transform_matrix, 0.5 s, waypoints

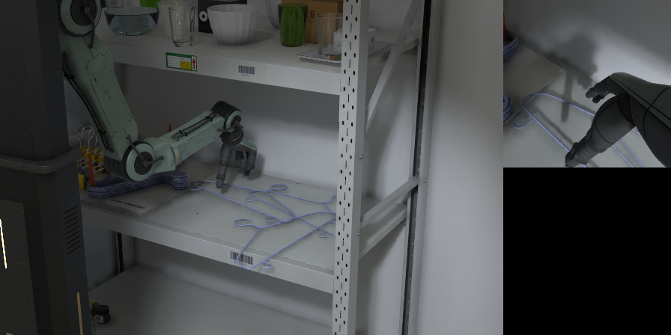R 678 -76 63, 1 17 -98, 100 -9 -1, 115, tips 19 -11 148, 31 123 150, 8 123 150, -14 48 79. Base. Camera -1274 -1101 901, 84 41 -35, 44 -90 -1
matrix: 0.089 0.996 0.009 0.678 0.981 -0.089 0.174 -0.076 0.174 -0.007 -0.985 0.063; gripper: 0.115; thumb: 0.019 -0.011 0.148; index: 0.031 0.123 0.150; middle: 0.008 0.123 0.150; ring: -0.014 0.048 0.079
base: 0.000 0.000 0.000

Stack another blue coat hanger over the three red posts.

matrix: 0.089 0.996 0.009 0.678 0.981 -0.089 0.174 -0.076 0.174 -0.007 -0.985 0.064; gripper: 0.114; thumb: 0.019 -0.010 0.148; ring: -0.014 0.048 0.080
